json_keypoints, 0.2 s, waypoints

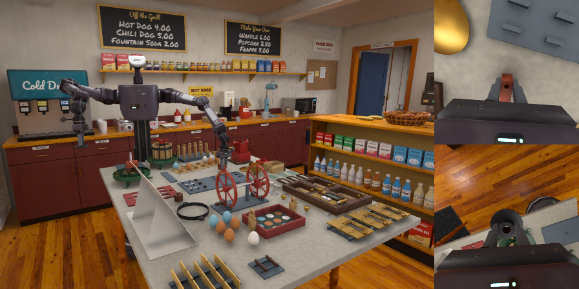R 538 -339 283, 0 0 -100, -100 3 0, 33. L 459 574 32, 0 0 -100, 43 -91 0, 24. Base. Camera 2260 65 621, -95 24 -22, 25 97 -1
{"right": {"points": [537.5, -338.5, 402.9, 563.9, -339.6, 282.9, 511.3, -337.8, 282.9]}, "left": {"points": [459.4, 573.7, 152.1, 468.2, 554.0, 32.0, 449.6, 593.6, 32.2]}, "base": [0.0, 0.0, 0.000]}

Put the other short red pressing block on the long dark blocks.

{"right": {"points": [536.6, -338.6, 404.1, 547.1, -339.0, 284.1, 527.1, -338.5, 284.0]}, "left": {"points": [457.5, 573.4, 157.8, 462.6, 564.1, 37.9, 454.2, 582.3, 37.8]}}
